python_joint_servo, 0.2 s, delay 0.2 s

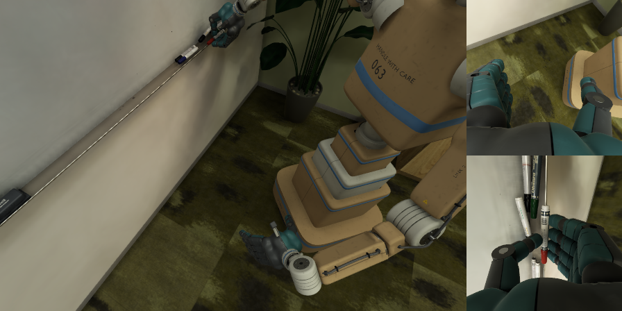R joints -7 87 107 46 -67 -108, 482 -669 882, 43 -48 -77, -55 54 -64, 10, tips 0 -17 176, 43 19 182, 14 19 182, -14 19 182, -43 19 182. L joints 20 21 63 65 -85 6, 505 208 587, 3 -69 -73, -97 -21 16, 156, tips 0 93 180, 43 -90 184, 14 -90 184, -14 -90 184, -43 -90 184. Torso joints 420. Camera 718 432 1478, -16 -55 -82, -96 27 1
right.servo_j([-0.120, 1.513, 1.872, 0.795, -1.168, -1.887])
right.gripper.move(0.010)
right.move_thumb(0.000, -0.017, 0.176)
right.move_index(0.043, 0.019, 0.182)
right.move_middle(0.014, 0.019, 0.182)
right.move_ring(-0.014, 0.019, 0.182)
right.move_little(-0.043, 0.019, 0.182)
left.servo_j([0.355, 0.370, 1.102, 1.136, -1.478, 0.109])
left.gripper.move(0.156)
left.move_thumb(0.000, 0.093, 0.180)
left.move_index(0.043, -0.090, 0.184)
left.move_middle(0.014, -0.090, 0.184)
left.move_ring(-0.014, -0.090, 0.184)
left.move_little(-0.043, -0.090, 0.184)
torso.move(0.420)

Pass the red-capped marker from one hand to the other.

right.servo_j([-0.084, 1.465, 2.007, 0.645, -1.290, -1.789])
right.gripper.move(0.000)
right.move_thumb(0.000, -0.004, 0.172)
right.move_index(0.043, 0.011, 0.180)
right.move_middle(0.014, 0.011, 0.180)
right.move_ring(-0.014, 0.012, 0.180)
right.move_little(-0.043, 0.012, 0.180)
left.move_thumb(0.000, 0.093, 0.181)
left.move_index(0.043, -0.091, 0.184)
left.move_middle(0.014, -0.091, 0.184)
left.move_ring(-0.014, -0.091, 0.184)
left.move_little(-0.043, -0.091, 0.184)
